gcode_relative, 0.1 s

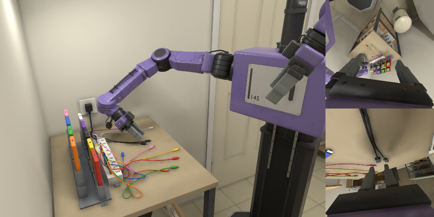R 369 -467 826, -44 54 -71, -77 -63 0, 27. L 348 98 1158, 17 -48 -86, 94 34 0, 94. Base. Camera 926 333 1343, -61 -70 -37, -74 67 -3

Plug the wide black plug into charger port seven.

T1 G91 G1 X-0.2 Y0.7 Z-5.5
